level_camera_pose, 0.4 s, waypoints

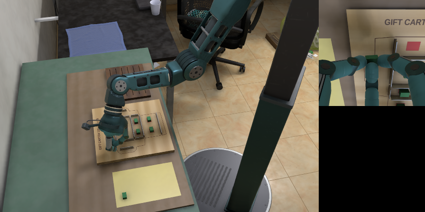R -161 950 739, 0 100 -1, 31 1 95, 10, tips 0 -18 151, 16 9 153, 3 -2 143. Base. Camera 1016, 0 71 70, 100 0 0
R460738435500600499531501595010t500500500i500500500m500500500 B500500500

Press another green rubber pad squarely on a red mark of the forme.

R453738456500600500531500595000t500506498i492495496
